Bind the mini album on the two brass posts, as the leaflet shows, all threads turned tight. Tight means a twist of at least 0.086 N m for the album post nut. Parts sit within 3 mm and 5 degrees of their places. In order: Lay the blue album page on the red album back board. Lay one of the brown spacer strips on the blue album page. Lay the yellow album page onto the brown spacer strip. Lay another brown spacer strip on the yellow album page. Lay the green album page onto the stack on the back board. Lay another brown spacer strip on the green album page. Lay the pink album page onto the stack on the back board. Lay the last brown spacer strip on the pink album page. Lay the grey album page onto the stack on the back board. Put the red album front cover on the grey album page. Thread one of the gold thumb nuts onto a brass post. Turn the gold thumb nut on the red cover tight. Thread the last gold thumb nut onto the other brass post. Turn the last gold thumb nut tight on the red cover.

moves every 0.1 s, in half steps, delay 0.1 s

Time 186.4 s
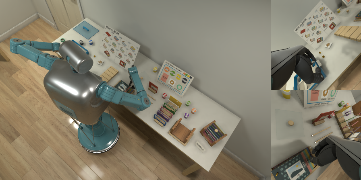C560 R502884482449586509579551466012t515534625i522560626m504560625e523837416 L371865547500600500426500433016t517475606i517431608m507456574e294782506

R499500503
R498498505502498503500
R499496510507494508500e493506492
R501494513513490511500e488514486
R501490518519486512500e485518481
R506486519524484514500e482520476
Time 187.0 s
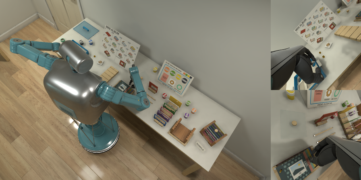C560 R502882484443582511578557474012t515534625i522560626m504560625e521839414 L371865547500600500426500433016t517475606i517431608m507456574e294782506

R516482521528484514500e479524471
R528480516532482512500e474526466
R540480510536482507500e471524461
R552482498537484500500e468522456
R562484488534488495500e467522454
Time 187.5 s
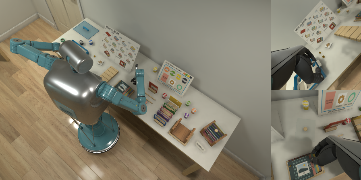C560 R509877489433571523573568505012t515534625i522560626m504560625e514845404 L371865547500600500426500433016t517475606i517431608m507456574e294782506

R571486476531490489500e467518454
R575488466528492484500e467516454
R575490458523494480500e470512455
R570492453518496478500e472508458
R559494455514496480500e475506464
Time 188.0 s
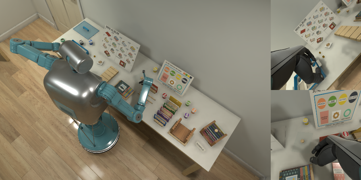C560 R528874481439571536580554527012t515534625i522560626m504560625e506849393 L371865547500600500426500433016t517475606i517431608m507456574e294782506

R546496460509498483500e480504472
R533498470505500488500e486502480
R520500482502500492500e491500489
hold
hold
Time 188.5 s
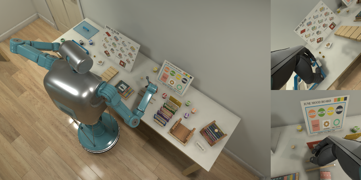C560 R538873473448575540585543531012t515534625i522560626m504560625e503849388 L371865547500600500426500433016t517475606i517431608m507456574e294782506

R498500501
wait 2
R502498499
R514496497506496499500t500497500i500503500m500503500
R530492492515490498500
R548488487524486498500
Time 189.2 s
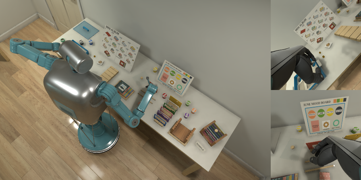C560 R540872473447574541584541534014t515532625i522561626m504561625e503849387 L371865547500600500426500433016t517475606i517431608m507456574e294782506

R559484483529482495500
R564482482533480493500
R565482484534480495500
R565484484532480496500
R566484483531478494500
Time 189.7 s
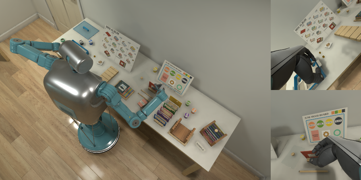C560 R555868469441563551578525558018t515531625i522563626m504563625e508846389 L371865547500600500426500433016t517475606i517431608m507456574e294782506

R566484483531478494500
R562488488531480494500
R544510496528484496500
R520534507521488497500
R495550516512492498500
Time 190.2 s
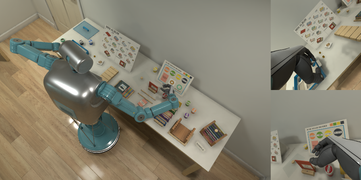C560 R570866466434551556566504575018t515531625i522563626m504563625e519841400 L371865547500600500426500433016t517475606i517431608m507456574e294782506

R481554523
R477550520
R479540516
R487524510
hold
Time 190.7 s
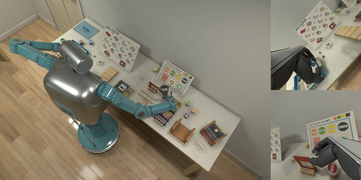C560 R565878471434549556565500576018t515531625i522563626m504563625e516844404 L371865547500600500426500433016t517475606i517431608m507456574e294782506

hold
hold
R491508508
R481516515499500498500
R477520520
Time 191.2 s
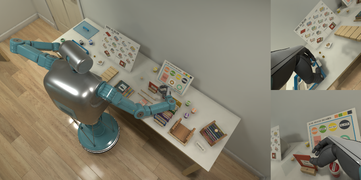C560 R563880473434550556565500576018t515531625i522563626m504563625e514845404 L371865547500600500426500433016t517475606i517431608m507456574e294782506

R479518519
R478516517
R481512515
R489508509
hold
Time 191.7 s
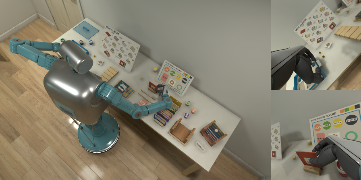C560 R558884477434550556565500576018t515531625i522563626m504563625e510849405 L371865547500600500426500433016t517475606i517431608m507456574e294782506

hold
hold
Rt501506500i499493500m500495500
hold
Rt500506500i500493499m500495500
Rt500505500i500492499m500495500
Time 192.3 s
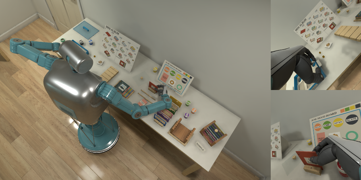C560 R558884477434550556565500576006t515536625i521556626m504558625e510849405 L371865547500600500426500433016t517475606i517431608m507456574e294782506

Rt500505500m500495500
Rt500505500m500495500
R500488500t500504498i500497499m500499499
R498468501t501512495i499492497m500498498
R497442502t502520492i499487495m500495497
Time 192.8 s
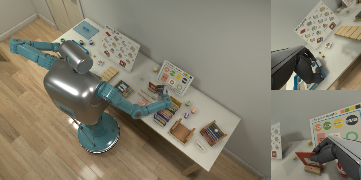C560 R558881477434550556565500576000t515539625i521552626m504554625e510849404 L371865547500600500426500433016t517475606i517431608m507456574e294782506

R495418503502500499500t502521491i499486493m500494497
R489402501i499486493
R486394503501500502500
R473406506494502506500i497487494m501493497
R459428509485502513500
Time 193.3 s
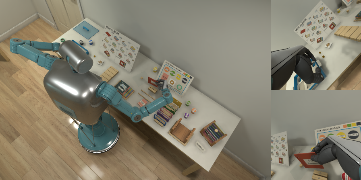C560 R555856478434551555565502576000t515540624i524551625m504554625e510847397 L371865547500600500426500433016t517475606i517431608m507456574e294782506

R448458513477502520500
R446484514472502523500
R446500514470500524500
R446506514471502526500
R446506514471502526500
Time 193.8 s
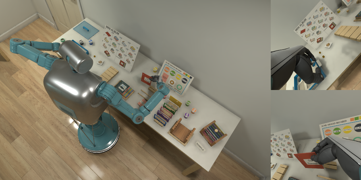C560 R540852481425549544563533570000t515540624i523551625m504554625e512845394 L371865547500600500426500433016t517475606i517431608m507456574e294782506

R445506513470502524500t503520492i497486494
R446506514469502522500
R446506514470502524500
R446506514470502524500
R445508513470502524500
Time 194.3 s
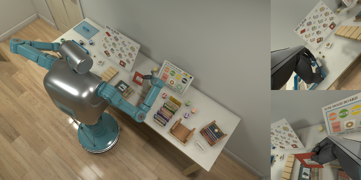C560 R525853484415543532553564555000t515540624i524551625m504554625e515843397 L371865547500600500426500433016t517475606i517431608m507456574e294782506

R445510513469502522500
R448516513469502522500e503506533
R450524513468502520500
R450532513467504519500e507498524
R451538512466504517500t504521491i495486493e508492518
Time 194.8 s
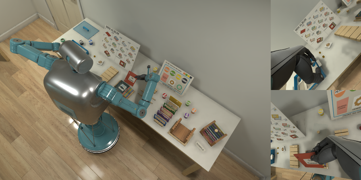C560 R510858488409534523540586531000t515540624i524551625m504554625e517843404 L371865547500600500426500433016t517475606i517431608m507456574e294782506

R453546511466504517500e504498523
R454550512465504515500e505498525
R454552512465506515500t505521492i502486494e502500529
R455550510466506513500
R453552511466504513500e493506536
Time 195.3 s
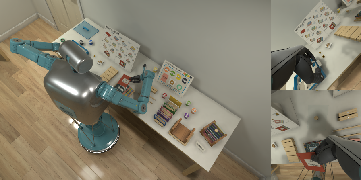C560 R498871490405527517527596499000t516540624i522552625m504553625e517844411 L371865547500600500426500433016t517475606i517431608m507456574e294782506

R462556510469504511500i497485493e495502532
R475564505477504504500e491506526
R485564502485502497500
R494554501490500494500
R500536500494500494500
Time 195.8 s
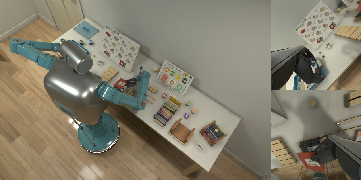C560 R491887491405527514524595480000t515540624i518552625m504553625e514845418 L371865547500600500426500433016t517475606i517431608m507456574e294782506

R500516500
R500504500
hold
hold
R500502500505502502500
R502506499508506502500
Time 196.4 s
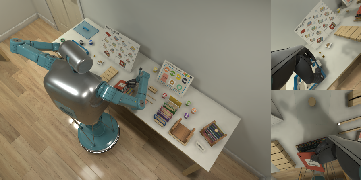C560 R491889492405528514525595479000t515540624i518552625m504552625e514846418 L371865547500600500426500433016t517475606i517431608m507456574e294782506

R501510497510508501500t503521492i502485494m500496498
R501510497511508503500
R499508498511506503500
R500508500508504502500
R500506500505504502500t503521491m501493497
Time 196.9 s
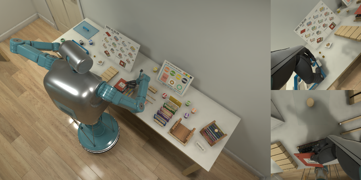C560 R492891491406525522522597487000t515539625i525550625m504554625e512847413 L371865547500600500426500433016t517475606i517431608m507456574e294782506

hold
hold
R500500500494500501500
R500500500489500501500
R500500500487500501500
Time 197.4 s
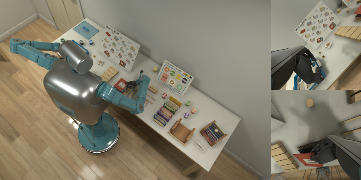C560 R492891491406524524521597486000t516539625i525550625m505554626e512847413 L371865547500600500426500433016t517475606i517431608m507456574e294782506

R499500498487500501500
R499500498487500501500t504522491i494487493m500493496
R500500500486498503500
R500500500486500503500
R500500500488500502500i499486494
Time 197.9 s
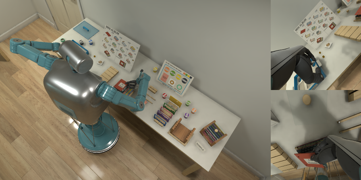C560 R492892491405525520519595474000t515540624i520551625m504554625e513847418 L371865547500600500426500433016t517475606i517431608m507456574e294782506

R499500498488500502500
R500500500489500501500
R500502500
R500504500497500499500
R500506500
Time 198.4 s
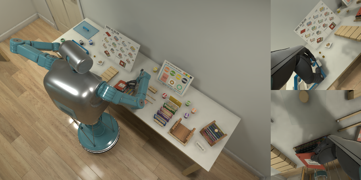C560 R491892491405525518518592466000t515540624i520552625m504553625e513846421 L371865547500600500426500433016t517475606i517431608m507456574e294782506

R500508500
R498506501495500496500
R498502501492500491500
R499498503493500492500
hold
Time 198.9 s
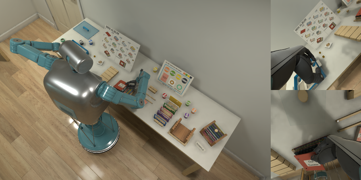C560 R491893491406530517522590462000t514540624i520552625m504554625e513846422 L371865547500600500426500433016t517475606i517431608m507456574e294782506

hold
hold
R499496498504500502500
R499492498506500506500
R501492497506500506500
